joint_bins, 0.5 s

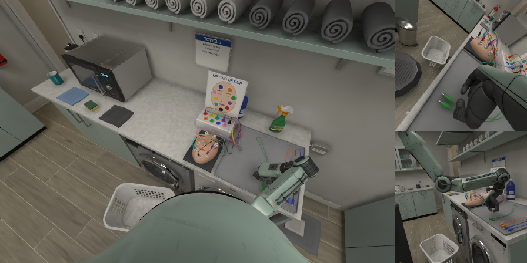R joints 48 22 76 26 -107 -108, 457 -315 56, -4 -17 -98, 41 89 -17, 5, tips 22 39 129, 24 73 130, 8 53 89, -13 48 80. Torso joints 839. Base. Camera 103 9 912, 60 7 -80, 11 -99 0

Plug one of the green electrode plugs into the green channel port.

131 122 121 127 140 124 15 129 127 128 128 129 128 128 128 128 128 128 128 128 128 128 128
